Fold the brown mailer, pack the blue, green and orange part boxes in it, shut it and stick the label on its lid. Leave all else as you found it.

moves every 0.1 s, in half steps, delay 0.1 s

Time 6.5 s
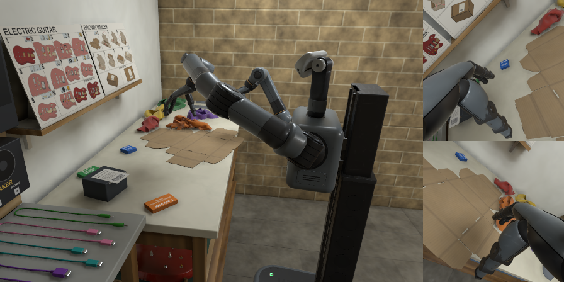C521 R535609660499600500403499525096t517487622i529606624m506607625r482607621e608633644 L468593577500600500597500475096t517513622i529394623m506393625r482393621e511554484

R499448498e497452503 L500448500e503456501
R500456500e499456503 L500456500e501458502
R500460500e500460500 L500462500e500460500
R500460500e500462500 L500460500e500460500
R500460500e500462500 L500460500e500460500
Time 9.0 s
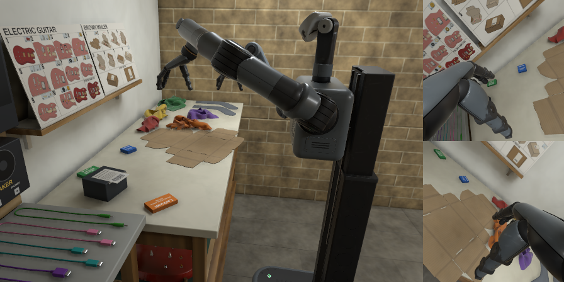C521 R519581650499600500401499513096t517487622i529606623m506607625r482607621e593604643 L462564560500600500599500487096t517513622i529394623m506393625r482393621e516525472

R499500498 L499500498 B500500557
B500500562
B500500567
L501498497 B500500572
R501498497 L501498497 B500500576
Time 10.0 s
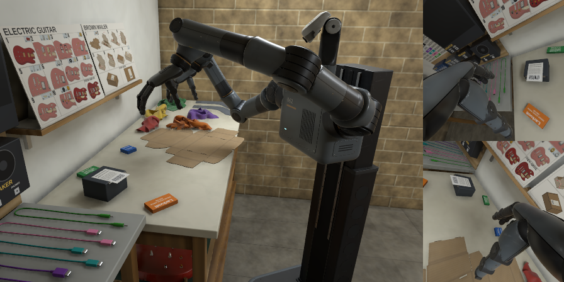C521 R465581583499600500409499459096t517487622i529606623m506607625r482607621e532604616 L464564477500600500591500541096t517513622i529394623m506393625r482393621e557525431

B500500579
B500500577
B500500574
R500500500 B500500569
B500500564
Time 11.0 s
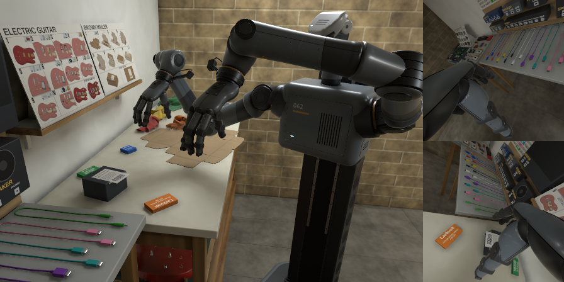C521 R453581509499600500438499421096t517487622i529606623m506607625r482607621e497604570 L502564415500600500562500579096t517513622i529394623m506393625r482393621e605525417

B500500522
L499500503 B500500514
R499500503 B500500506
L499500503 B495500501
B486500499
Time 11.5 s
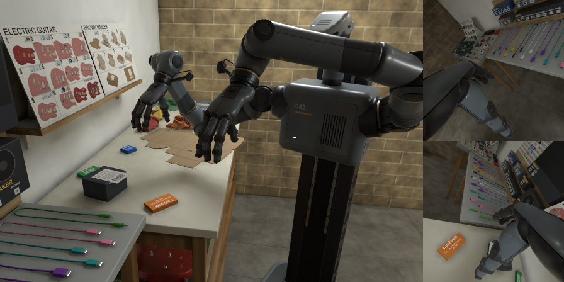C521 R454581502500600500442500418096t517487622i529606623m506607625r482607621e496604565 L507564410500600500558499582096t517513622i529394623m506393625r482393621e611525418

B476500500
R507494508 B466500500
B457500500
B449500500
B443500501
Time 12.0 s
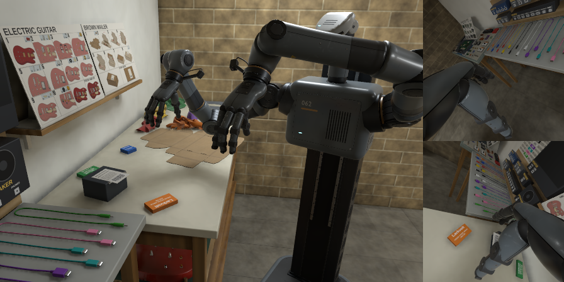C521 R466581519500600500442499418096t517487622i529606623m506607625r482607621e507604581 L519564427500600500558499582096t517513622i529394623m506393625r482393621e622525434

B438500501
B435500501
B434500501
B435500501
B437500501
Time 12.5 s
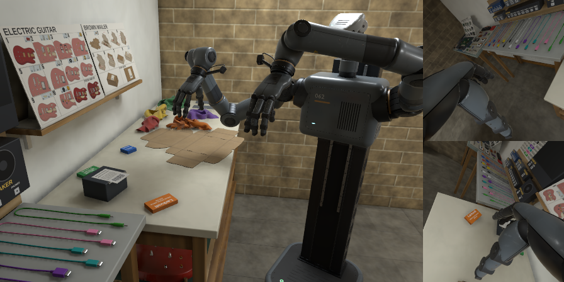C521 R487581548499600499443499418096t517487622i529606623m506607625r482607621e528604610 L541564456500600500557500582096t517513622i529394623m506393625r482393621e643525463

B441500501
B447500501
B454500501
B462500501
B472500501
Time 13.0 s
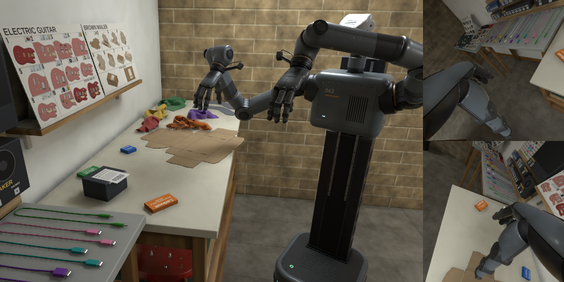C521 R503580571499600499443499418096t517487622i529606623m506607625r482607621e544604632 L557564479500600500557500582096t517513622i529394623m506393625r482393621e660525486

B482500500
hold
B499500496
B501500488
B500500477
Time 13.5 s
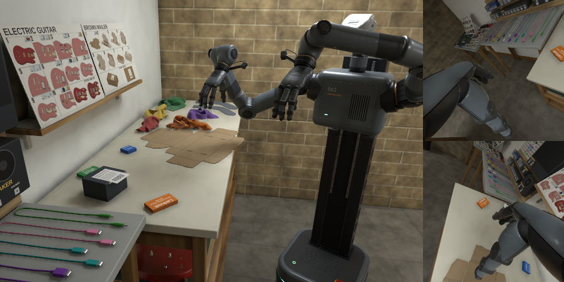C521 R505581575499600500442499419096t517487622i529606623m506607625r482607621e547604637 L558564483500600500558500581096t517513622i529394623m506393625r482393621e661525490

R500498506 L500498506 B500500467
L499496509 B500500459
R499500504 B500500452
B500500445
R500500500 B500500439
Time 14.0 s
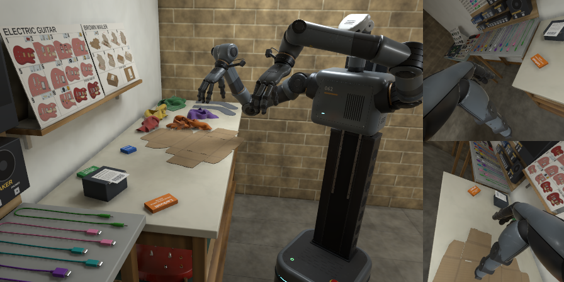C521 R504581602499600500429499429096t517487622i529606623m506607625r482607621e555604656 L541564502500600500571500571096t517513622i529394623m506393625r482393621e644525491

L501500502 B500500433
R501500504 B500500428
R501500504 B500500424
B500500422
B500500420
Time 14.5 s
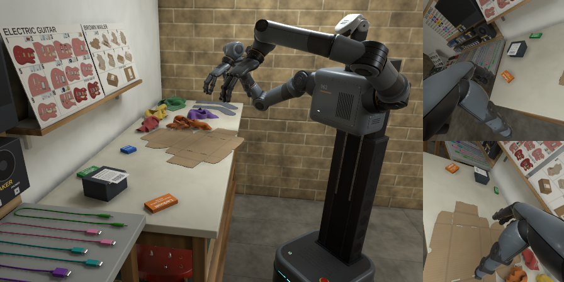C521 R512581645499600500413499451096t517487622i529606623m506607625r482607621e576604682 L520564538500600500587500549096t517513622i529394623m506393625r482393621e616525500

B500500419
B500500420
L501498502 B500500422
B500500425
B500500428
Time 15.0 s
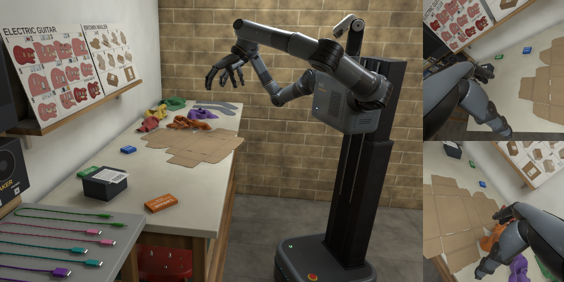C521 R534581687499600500402499480096t517487622i529606623m506607625r482607621e606604703 L510564583500600500598500520096t517513622i529394623m506393625r482393621e590525518

B500500434
L501500497 B500500440
B500500447
L501500496 B500500454
R499500496 B500500462
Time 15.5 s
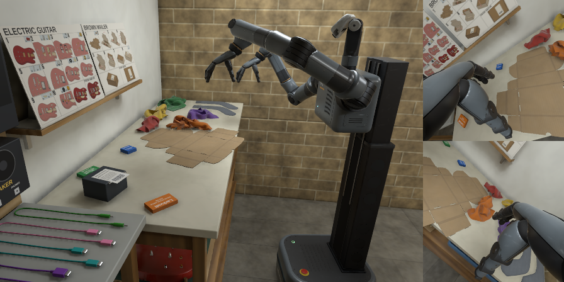C521 R558581713499600500400499502096t517487622i529606623m506607625r482607621e632604713 L511564617500600500600500498096t517513622i529394623m506393625r482393621e574525535

L499500496 B500500471
B500500480
B500500489
R497498497 L499500496
hold
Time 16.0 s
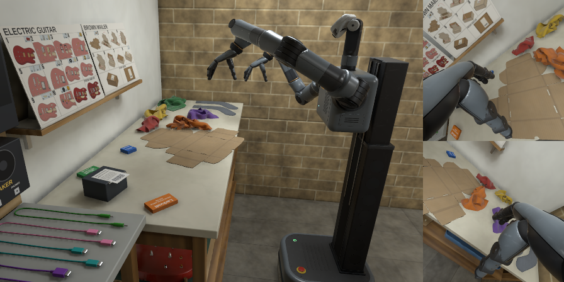C521 R566581719499600500400499509096t517487622i529606623m506607625r482607621e640604714 L512564627500600500600500491096t517513622i529394623m506393625r482393621e570525541

hold
hold
hold
hold
L501502502502500499500
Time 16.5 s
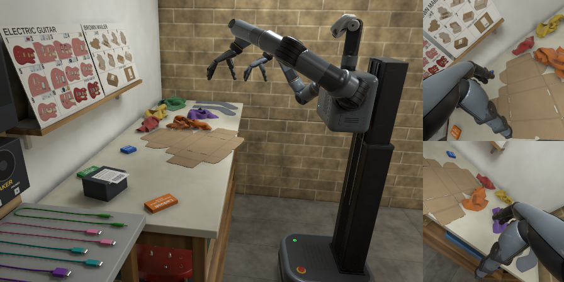C521 R565581719499600500400499509096t517487622i529606623m506607625r482607621e639604714 L512564626500600500600500491096t517513622i529394623m506393625r482393621e570525541

L500506506506500498500
L499512515513500493500
L499518528520500491500
L498522537528498488500e490520497
L500526542536496483500e488524496
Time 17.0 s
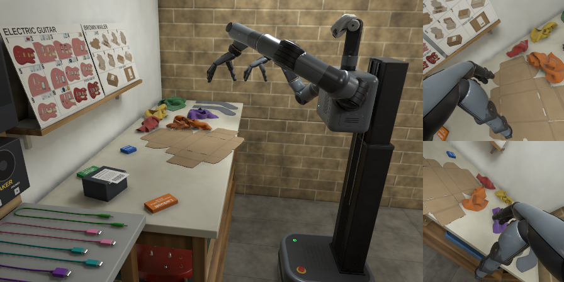C521 R565581719499600500400499508096t517487622i529606623m506607625r482607621e639604714 L512568633507599515599494492096t517513622i529394623m506393625r482393621e568529541

L499526549544494480500e485536493
L496524554551490475500e482544492
L493520558558486471500e481550490
L487514558564482466500e483556487
L478506552571476462500e484564485
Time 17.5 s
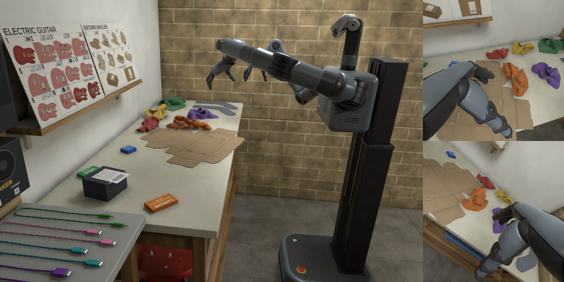C521 R565581719499600500400499508096t517487622i529606623m506607625r482607621e639604714 L511573650525575561596472494096t517513622i529394623m506393625r482393621e564541539

L464498543576468458500e486568484
L446492528579460453500e488574485
L428492507582454449500e491580482
L408498482586448444500e495584480
L390506454589442440500e500584483
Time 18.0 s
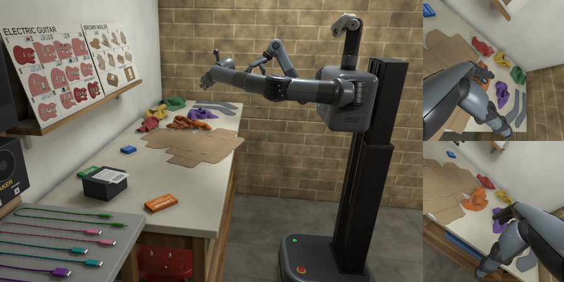C521 R565581719499600500400499509096t517487622i529606623m506607625r482607621e639604714 L494569656509501600576435493096t517513622i529394623m506393625r482393621e561562535

L376522428588434439500
L374536405588430439500
L382550389590428438500
L399558385590426438500e510560509
L421564392589428440500e511548517
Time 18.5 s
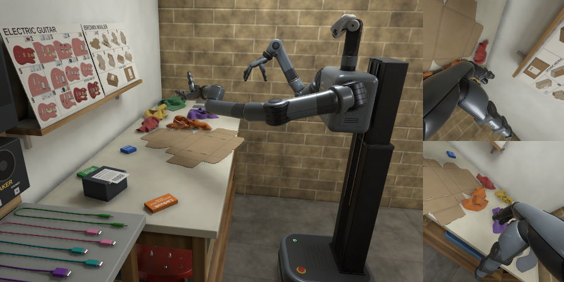C521 R565581719499600500400499508096t517487622i529606623m506607625r482607621e639604715 L460578629435446553542416466096t517513622i529394623m506393625r482393621e563582534

L447568411590428442500e508536533
L474568435589430447500e505526545
L500568460585432448500e504514552
L522566479584434449500e502504559
L545568495580432450500e503498563
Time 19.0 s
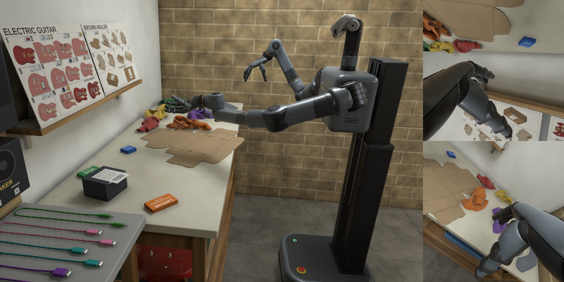C521 R565581719499600500400499509096t517487622i529606623m506607625r482607621e639604715 L453598609409483463540441429096t517513622i529394623m506393625r482393621e565588546

L559574498577430447500e505492560
L563576492571430443500e505488549
L556574478564434443500e501488533
L542570462557442446500e500492511
L523560447555450451500e496492489
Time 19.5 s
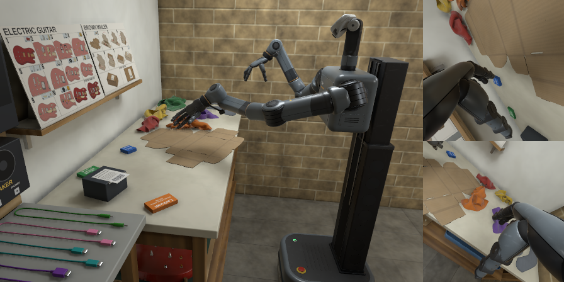C521 R565581719499600500400499509096t517487622i529606623m506607625r482607621e639604714 L470621603457557430562462431096t517513622i529394623m506393625r482393621e565587556

L507548438554458455500e493492475
L495538432552462462500e493492469
L489528434551466469500e497494461
L484518438548472479500e496498459
L482510443543476484500e497498461
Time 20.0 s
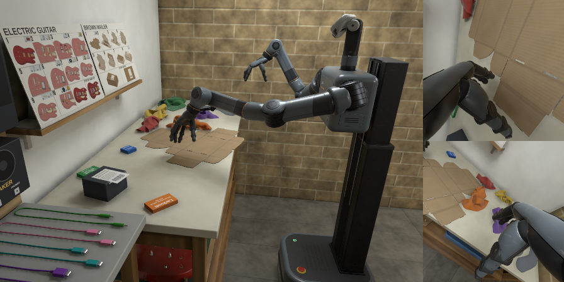C521 R565581719499600500400499508096t517487622i529606623m506607625r482607621e639604714 L470633586503592461573472438096t517513622i529394623m506393625r482393621e564585547

L484504448538478488500
L484500457531482491500
L488498466523486494500
L491498476516490498500
L495500485508494499500
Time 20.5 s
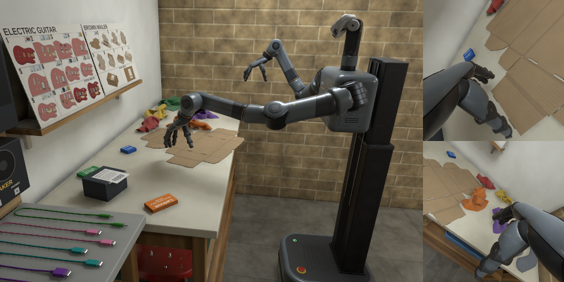C521 R565581719499600500400499508096t517487622i529606623m506607625r482607621e639604714 L467634576514598488581482444096t517513622i529394623m506393625r482393621e564585540

L498498494504496499500
hold
hold
hold
hold
R499500498500498500500
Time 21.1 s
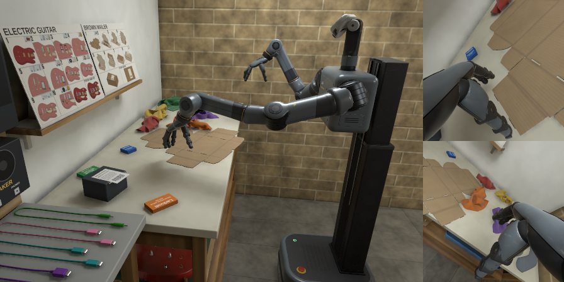C521 R565581719499600500400499509096t517487622i529606623m506607625r482607621e639604714 L467633576515598490582482445096t517513622i529394623m506393625r482393621e564585540

R499500496503494501500
R495502493503490501500
R492504488505484502500
R488504483506478504500e504500501
R486506479508472506500e506500500
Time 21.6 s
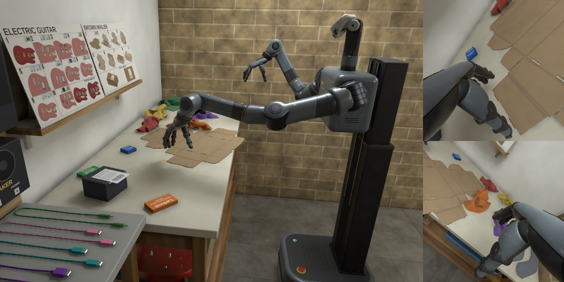C521 R564581717497600503400497498096t517487622i529606623m506607625r482607621e639604714 L467633576515598490582482445096t517513622i529394623m506393625r482393621e564585540

R485508476509468507500e504502499
R483508470510462509500e501504497
R482508466512458510500e504504499
R478508463511454513500e504502499
R477508459512450515500e504504499
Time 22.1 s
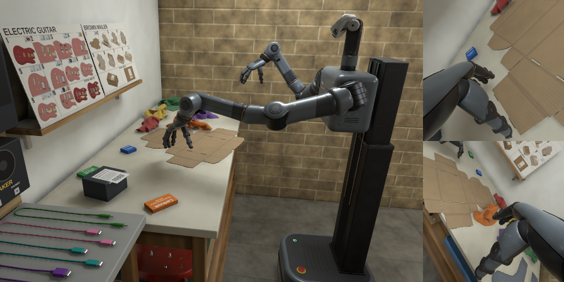C521 R558583709487598511407492463096t517487622i529606623m506607625r482607621e640605714 L467633576515598490582482445096t517513622i529394623m506393625r482393621e564585540

R477508453511448519500e503506497
R475508449511446524500e505508496
R475508447509444526500e505506496
R475504443509444531500e505506496
R475502441507446536500e507508495
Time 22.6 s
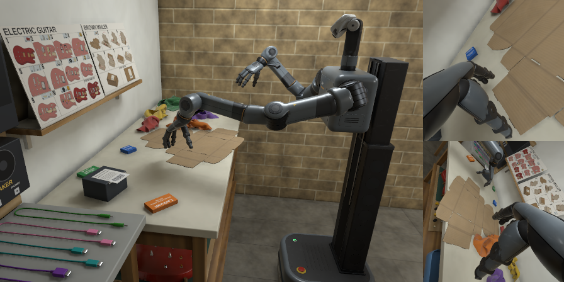C521 R550585696461591509441482421096t517487622i529606623m506607625r482607621e641606713 L467633576515598490582482445096t517513622i529394623m506393625r482393621e564585540

R475500441503448539500e508508497
R475496441503452544500e507508495
R475492441500456547500e509508495
R474490446499460549500e509508495
R474488452495468553500e509508495
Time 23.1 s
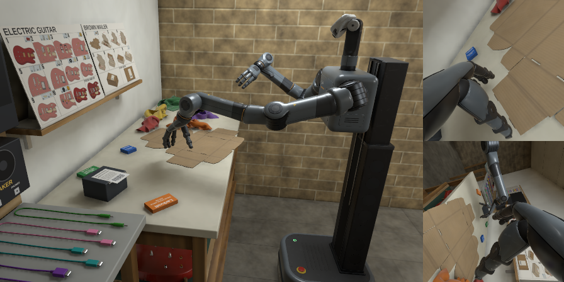C521 R542583678428568486493472404096t517487622i529606623m506607625r482607621e643608713 L467633576515598490582482445096t517513622i529394623m506393625r482393621e564585540

R472486459493476551500e511510494
R471486466491484552500e511508494
R468490475491492552500e511510494
R466496487492500550500e511510494
R463502498493508545500e513508495
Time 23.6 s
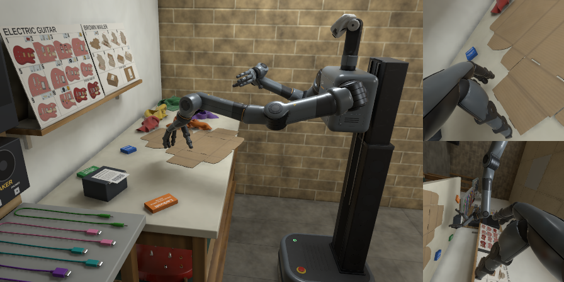C521 R533578668408526469523471407096t517487622i529606623m506607625r482607621e646610711 L467634576515598490582482445096t517513622i529394623m506393625r482393621e564585540

R460514508495516540500e513508493
R459526517497524533500e513510493
R454538527499532526500e513510493
R441546538488542508500e503512490
R433540543469546486500e487514488
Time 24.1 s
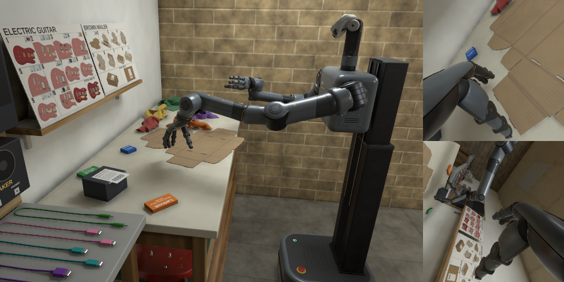C521 R520584674401495490511472405096t517487622i529606623m506607625r482607621e648612710 L467633576515598490582482445096t517513622i529394623m506393625r482393621e564585540

R431532540452542468500e474514488
R437536531445538460500e468512488
R448550521446534456500
R459564510449530452500
R470572500452528449500e468508488
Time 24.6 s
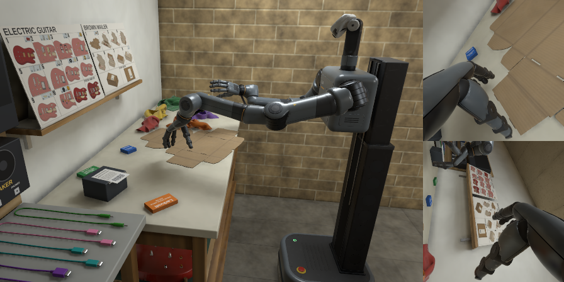C521 R503598684408533520463438431096t517487622i529606623m506607625r482607621e640615706 L467633576515598490582482445096t517513622i529394623m506393625r482393621e564585540

R480576490456526448500e468508488
R492574488460526448500
R503562501463528450500
R511550517466528453500
R518540526471530455500
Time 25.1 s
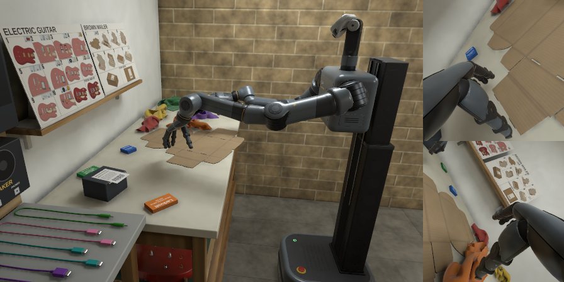C521 R501620684441579516421447470096t517487622i529606623m506607625r482607621e632615705 L467634576515598490582482445096t517513622i529394623m506393625r482393621e564585540

R524534525474530456500e479478512
R528528520477530459500e481476513
R531524516482528462500e483480511
R533522514483526464500e482482509
R533516509486524467500e484484508
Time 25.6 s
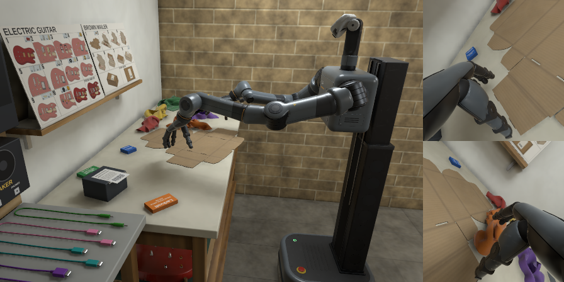C521 R509630689480598507402479504096t517487622i529606623m506607625r482607621e627610708 L467633576515598490582482445096t517513622i529394623m506393625r482393621e564585540

R533512509489522470500e486484507
R530508506491518474500e487486507
R529506504493516475500e489488504
R527504505494514479500e491490503
R523502505496512482500e492490503
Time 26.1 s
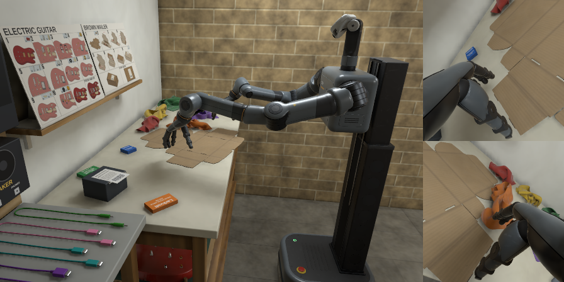C521 R519633691506600498403507523096t517487622i529606623m506607625r482607621e624607709 L467633576515598490582482445096t517513622i529394623m506393625r482393621e564585540

R518502502497510486500e494492502
R513500502499508490500
R509500501500504494500
R504500501499502496500
hold
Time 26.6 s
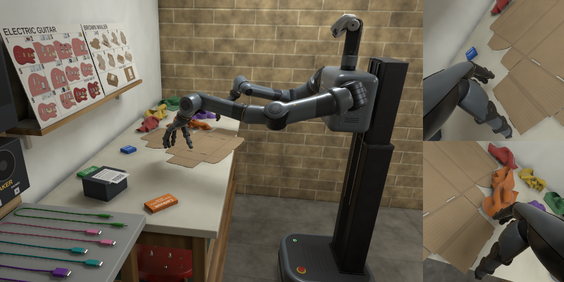C521 R523634691516599495406517530096t517487622i529606623m506607625r482607621e624605710 L467633576515598490582482445096t517513622i529394623m506393625r482393621e564585540

hold
hold
Rt509505502i500504498m500501500
Rt540529501i502515493m500511498r500504499
Rt559560486i503524486m500522494r498516493
Rt549584466i503530479m500534486r498523488
